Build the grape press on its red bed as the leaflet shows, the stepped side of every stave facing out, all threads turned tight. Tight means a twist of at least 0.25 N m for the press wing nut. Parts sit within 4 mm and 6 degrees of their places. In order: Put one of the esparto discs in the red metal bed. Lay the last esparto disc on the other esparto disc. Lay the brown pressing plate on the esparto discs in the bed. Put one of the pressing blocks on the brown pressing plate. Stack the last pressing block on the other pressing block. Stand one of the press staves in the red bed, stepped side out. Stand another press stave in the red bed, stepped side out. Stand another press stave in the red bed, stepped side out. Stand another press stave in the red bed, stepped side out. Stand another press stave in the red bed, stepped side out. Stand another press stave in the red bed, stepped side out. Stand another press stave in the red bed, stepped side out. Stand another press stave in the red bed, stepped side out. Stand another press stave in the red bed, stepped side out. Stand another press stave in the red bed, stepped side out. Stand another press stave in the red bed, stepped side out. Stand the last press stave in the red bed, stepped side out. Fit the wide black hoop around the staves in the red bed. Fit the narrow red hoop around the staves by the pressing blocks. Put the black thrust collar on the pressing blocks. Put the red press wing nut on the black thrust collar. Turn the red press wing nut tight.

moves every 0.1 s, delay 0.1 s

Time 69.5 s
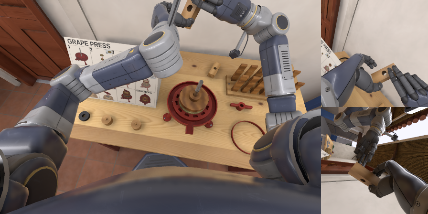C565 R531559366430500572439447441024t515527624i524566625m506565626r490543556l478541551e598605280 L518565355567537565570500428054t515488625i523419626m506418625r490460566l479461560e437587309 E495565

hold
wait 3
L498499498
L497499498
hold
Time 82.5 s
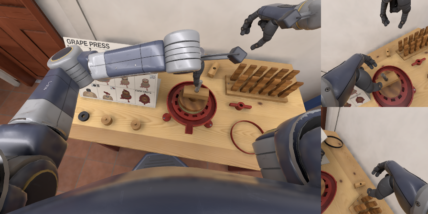C565 R577581350496598517472482594046t515516624i524577625m506577625r490540566l479540559e628545250 L534597325525597497480502402052t515487624i524420626m506420625r490460566l479461560e444575315 E495565

B508458464
B509452458
B510449456
B510450456
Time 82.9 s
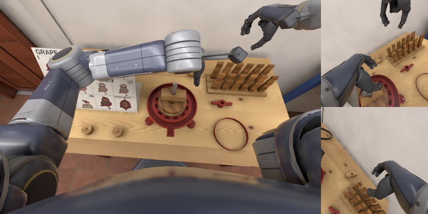C565 R577582350495598517472483595046t515516624i524577625m506577625r490540566l479540559e627546249 L534597325525597496480501402052t515487624i524420626m506420625r490460566l479461560e443575314 E495565

B508455461
B506464468
B505474477
B503487488
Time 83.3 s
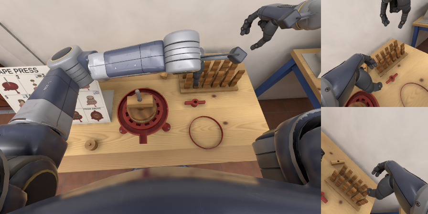C565 R576582350495598517473482595046t515516624i524577625m506577625r490540566l479540559e625545249 L533597325524597497480501402052t515487624i524420626m506420625r490460566l479461560e441575314 E495565

hold
hold
hold
hold
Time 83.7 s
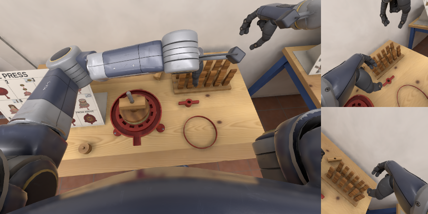C565 R576581350495598517472482594046t515516624i524577625m506577625r490540566l479540559e626545250 L533597325525597497480502402052t515487624i524420626m506420625r490460566l479461560e442575314 E495565

hold
hold
hold
hold
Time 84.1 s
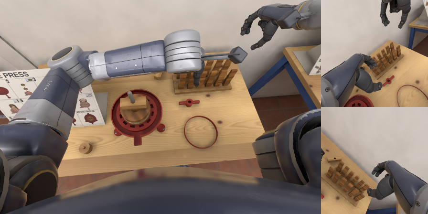C565 R577582350495598517472482594046t515516624i524577625m506577625r490540566l479540559e626546250 L533597325524597497480502402052t515487624i524420626m506420625r490460566l479461560e442575314 E495565

hold
R497500499i500501500 L496499499
R489507504500496500500 L486498500501500501500
R477515509499491499500m500501500 L472496501
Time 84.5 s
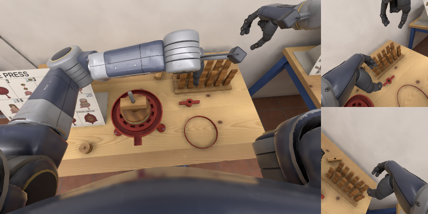C565 R577582350495598517472482594046t515516624i524577625m506577625r490540566l479540559e626545250 L533597325525597497480502402052t515487624i524420626m506420625r490460566l479461560e442575314 E495565

R466520514498488498500 L459494502502499502500e466502494
R459523517498487498500t500499500i500501500 L450494503502499502500e459500490
R457525517498486498500 L448493503502499503500e456499488
R458525516499485498500i500501500m500501500 L448493502502499503500e457502483
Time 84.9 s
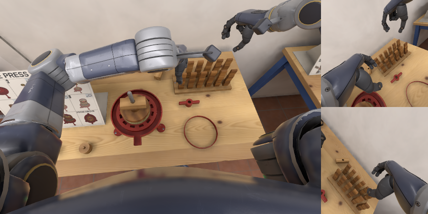C565 R563590357494599513457486589047t515516624i524578625m506578625r490540566l479540559e625549264 L516595327522597500481504402052t515487624i524420626m506420625r490460566l479461560e427576312 E495565

R460525516499485498500t500499500 L449493502502499503500e457503479
R460525516499485498500t500499500i500501500m500501500 L450493502502499503500e457502475
R459526517498486498500 L450493503502499503500e459502472
R458526517498486498500t500499500i500501500m500501500 L449493503502499503500e461504468
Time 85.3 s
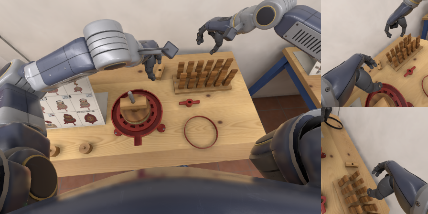C565 R546602364495599509437490577049t515515624i524579625m506579625r490540566l479540559e619555283 L494592329518598503483506402052t515487624i524420626m506420625r490460566l479461560e408577302 E495565

R458525517499485498500 L448494503502499503500e464506464
R459525517499485498500t500499500i500501500m500501500 L449493503502499503500e466507461
R459525516499486498500t500499500 L449493502502499503500e471507459
R459525516499486499500t500499500i500501500m500501500 L449493502502499503500e475507458
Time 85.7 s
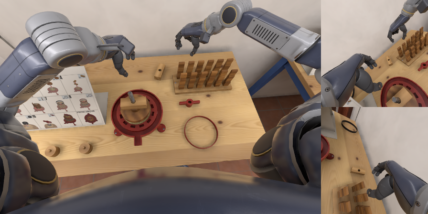C565 R528614373497600505421494561051t515514624i524580625m506580625r490540566l479540559e607562301 L472589331514599507484509402052t515487624i524420626m506420625r490460566l479461560e392579287 E495565

R460526517499486499500 L450493502503499502500e480507458
R461528516499486498500t500499500 L450494503503499503500e484507460
R466533514499488498500 L450493503502499503500e488507463
R472539512499490499500 L450493503502499503500e492506466
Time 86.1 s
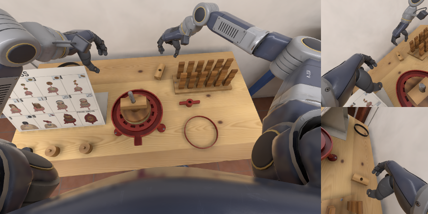C565 R510626381499600501409498542053t515513624i524580625m506581625r490540566l479540559e588569314 L449586333510599511485513402052t515487624i524420626m506420625r490460566l479461560e383582268 E495565

R482544508500493500500 L450493503502499503500e494505469
R490546503500496500500 L450493503502499503500e496504473
R497540501 L452493502502499503500e497504477
R500530500501500500500 L454494502502499503500e498502482
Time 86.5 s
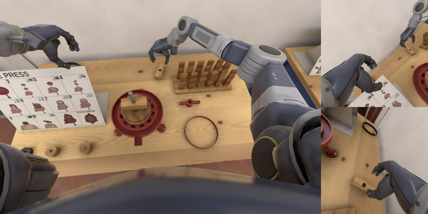C565 R501646384500600499405500531053t515513624i524580625m506581625r490540566l479540559e572579318 L426584335506599514486515402052t515487624i524420626m506420625r490460566l479461560e380585254 E495565

R502515499 L461495502502499502500e499501487
R501504499 L471495502502499502500e499499492
L485497500
hold
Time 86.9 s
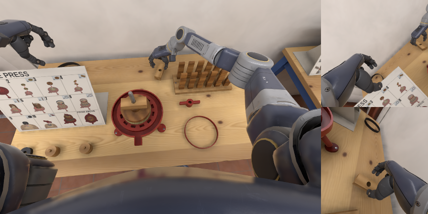C565 R501654385500600500405500531053t515513624i524580625m506581625r490540566l479540559e569583318 L409582337503598517486517402052t515487624i524420626m506420625r490460566l479461560e380585247 E495565

hold
R502499499
hold
hold
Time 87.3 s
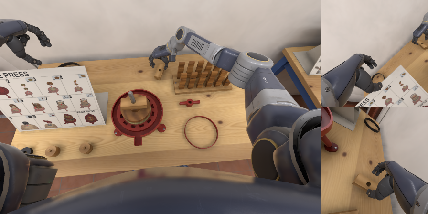C565 R501654385500600500405500531053t515513624i524580625m506581625r490540566l479540559e569583317 L407582337502598517487517402052t515487624i524420626m506420625r490460566l479461560e379585247 E495565

L501499499
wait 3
R502499499 L502499499
R503499499 L503498499
L503498499
hold
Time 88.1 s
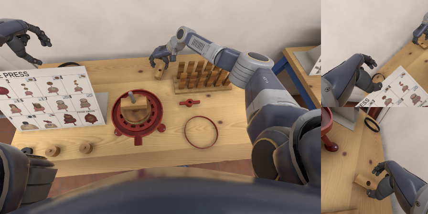C565 R502654385500600500405500531053t515513624i524580625m506581625r490540566l479540559e569583317 L408581337502598517487517402052t515487624i524420626m506420625r490460566l479461560e379585247 E495565

hold
R501509498
R502519498t500504500i500496500m500496500
R502523498t500505500i499498500m500498500
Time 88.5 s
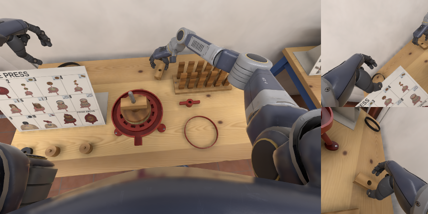C565 R502657385500600500405500531053t515513624i524580625m506581625r490540566l479540559e568584317 L408581337502598517487517402052t515487624i524420626m506420625r490460566l479461560e379585247 E495565

R502520499t501514498i499494499m500494499r500500498l500500499
R501511498t500503500i500498500m500498500r500501500l500499500
R501503498t500510498i500493499m500494499r500500498l500500499
R501499499t499495501i500501501m500501501r500500501l500500501
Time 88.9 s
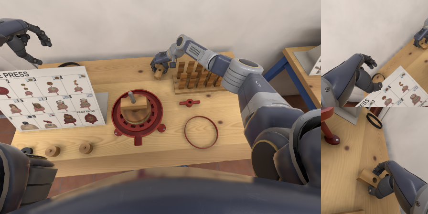C565 R502664384500600500405500531039t515522624i524575625m506576625r490540565l479539559e565588316 L408581337502598517487517402052t515487624i524420626m506420625r490460566l479461560e379585247 E495565

Rt500497501i500498501m500498501
Rt500502500i500498500m500499500
Rt501517497i499492498m500492498r500500498l501500498
Rt502528492i499487497m500487496r500500497
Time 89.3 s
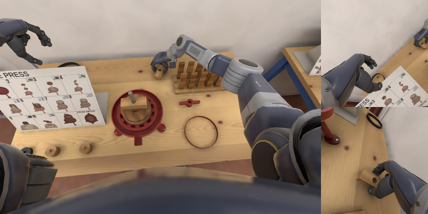C565 R502664385500600500405500531036t515522624i524573625m506573625r490540566l478539559e565588316 L408581337502598517487517402052t515487624i524420626m506420625r490460566l479461560e379585247 E495565

Rt502527492i499486497m500487496r500500497l501500497
Ri499485497m499486496r500500497l501500497
Rr500500497
Rr500500497l500500498
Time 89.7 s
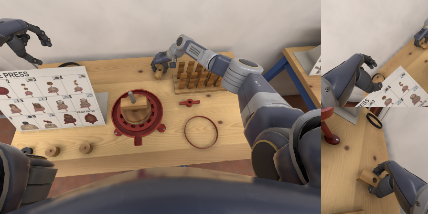C565 R502664385500600500405500531033t515524624i524571625m506572625r490540562l479539555e564588316 L408581337502598517487517402052t515487624i524420626m506420625r490460566l479461560e379585247 E495565

Rt503527491r500500497l500500498
R501497498
R500484496500499500500r500501498l500501498
R499470493e516486504
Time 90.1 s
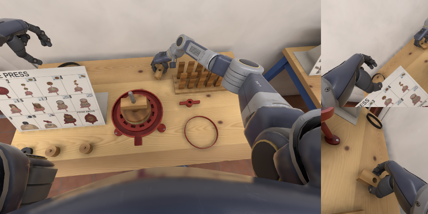C565 R502663384500600500405500531032t515524624i524571625m506572625r490540559l479539553e565588316 L408581337502598517487517402052t515487624i524420626m506420625r490460566l479461560e379585247 E495565

R496460486500498500500e523481503
R493456478500497500500r500501499l500501499e524480502
R493455474500496500500e522479502
R493455474500496500500e518478502
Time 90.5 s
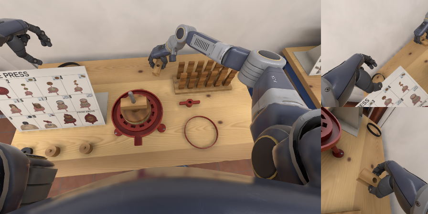C565 R499645378500600501404500527032t515524624i524571625m506572625r490541557l478541552e575581317 L408581337502598517487517402052t515487624i524420626m506420625r490460566l479461560e379585247 E495565

R492455475499496500500r499501499l500501499e514476502
R492455475499496500500e510478502
R492455475499496500500e508478502
R492455474500495500500e506477502
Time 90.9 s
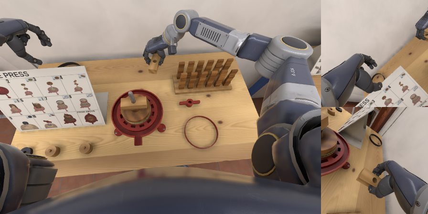C565 R495626367500600500402500522032t515524624i524571625m506572625r490542556l478542551e582571317 L408581337502598517487517402052t515487624i524420626m506420625r490460566l479461560e379585247 E495565

R491456472500495501500e506476501
R490458470499495501500
R490461468499495500500
R488463466500495500500
